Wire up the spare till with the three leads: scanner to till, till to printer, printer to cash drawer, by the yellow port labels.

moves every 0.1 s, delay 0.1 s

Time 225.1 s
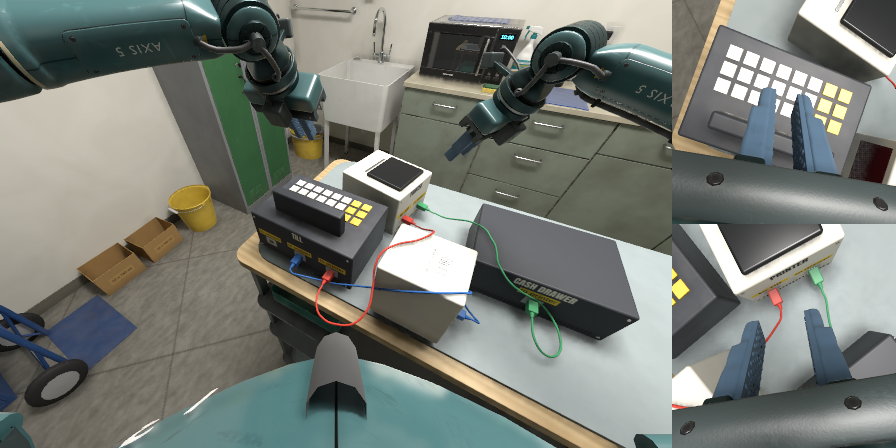C546 R562567366478590539587500550032e617531286 L482558365519586548593500464014e406516297 E500545

R493458467495512498500 L454479475494496503500e471490475
R493460467495511498500 L454479474494496502500
R493464468496511499500e497478496 L454480474493496502500
R494477474496509499500 L455481476493496502500
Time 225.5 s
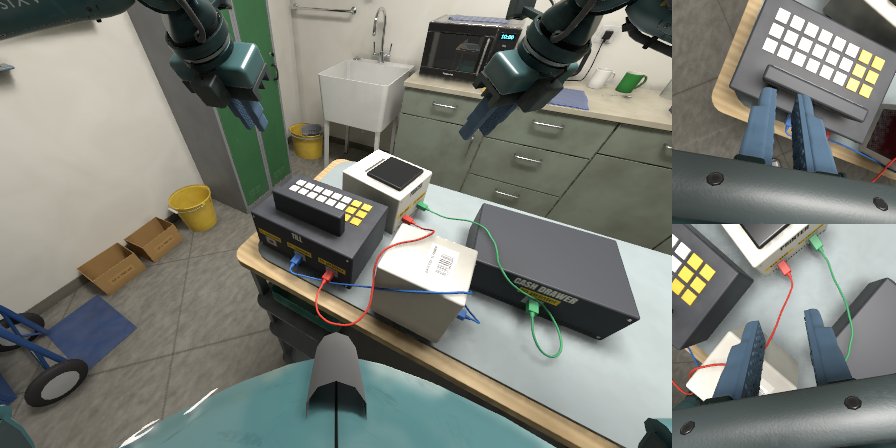C546 R559547351488593536595500533032e617522284 L460548353513591540596500471014e394513286 E500545

R496492482497506499500 L458484477494497502500
R498505491498503500500 L466494481495498502500
R499509496 L475504487496498501500
R500508499 L486511493
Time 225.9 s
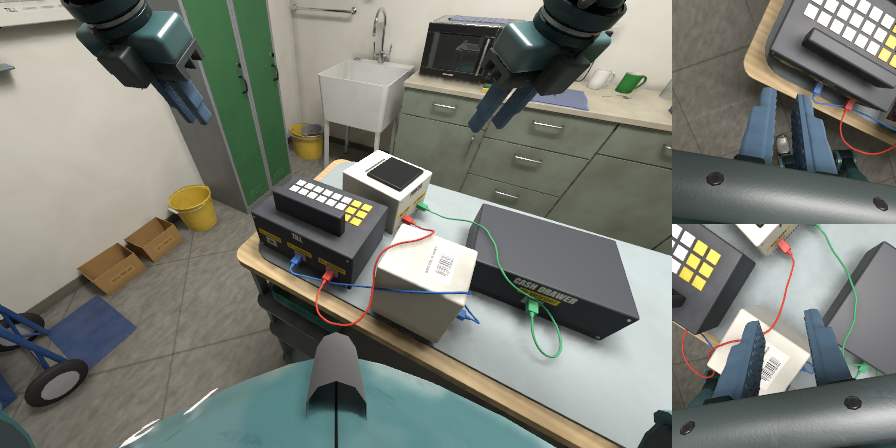C546 R558547345491594534596500527032e617521283 L447544345510593535597500474014e386514278 E500545

L494512497499499501500
L498508499
hold
hold
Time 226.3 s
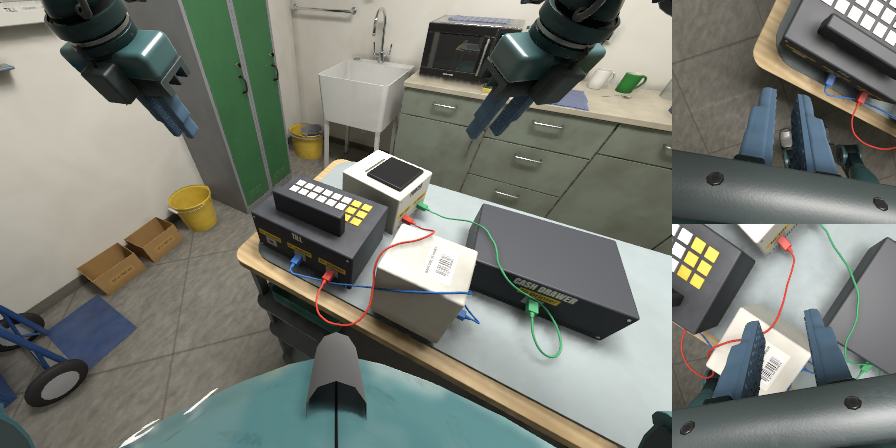C546 R558548345491594534596500527032e618521282 L444548344509594533597500475014e384516277 E500545

hold
hold
hold
R500499500
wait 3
R499500500500500500540 L500500500500500500540
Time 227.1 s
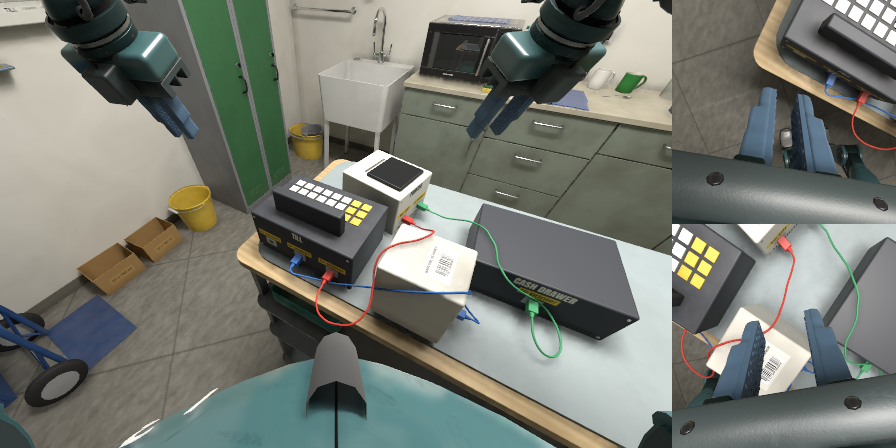C546 R558548345491594533596500527032e617521283 L444548344508594533597500475014e384516277 E500545

R499500500500500500540 L500500500500500500540
R500500500500500500540 L500500500500500500540
R500500500500500500540 L500500500500500500540
R500500500500500500540 L500500500500500500540
